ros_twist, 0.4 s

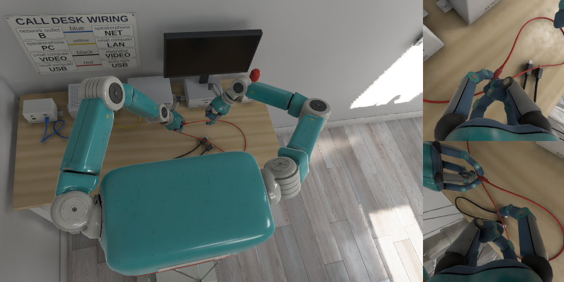R 428 -184 123, -13 52 -84, -28 -83 -48, 0, tips 0 13 106, 22 0 123, 0 -16 78, -21 0 123. L 447 -75 65, 19 -51 -84, 1 -85 52, 0, tips 0 -13 105, 9 0 123, 0 15 78, -8 0 122. Base. Camera -165 91 1196, 40 -22 -89, -21 -97 15

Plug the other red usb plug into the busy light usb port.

right_twist: {linear: {x: 0.000, y: 0.000, z: 0.000}, angular: {x: 0.00, y: 0.00, z: 0.00}}
right_gripper: {position: 0.000}
right_thumb: {thumb_x: 0.000, thumb_y: 0.000, thumb_z: 0.000}
right_index: {index_x: 0.000, index_y: 0.000, index_z: 0.000}
right_middle: {middle_x: 0.000, middle_y: 0.000, middle_z: 0.000}
right_ring: {ring_x: 0.000, ring_y: 0.000, ring_z: 0.000}
left_twist: {linear: {x: -0.022, y: 0.011, z: 0.027}, angular: {x: 0.00, y: -0.68, z: -0.13}}
left_gripper: {position: 0.000}
left_thumb: {thumb_x: 0.000, thumb_y: 0.000, thumb_z: 0.000}
left_index: {index_x: 0.000, index_y: 0.000, index_z: 0.000}
left_middle: {middle_x: 0.000, middle_y: 0.000, middle_z: 0.000}
left_ring: {ring_x: 0.000, ring_y: 0.000, ring_z: 0.000}
cmd_vel: {linear: {x: 0.000, y: 0.000}, angular: {z: 0.000}}
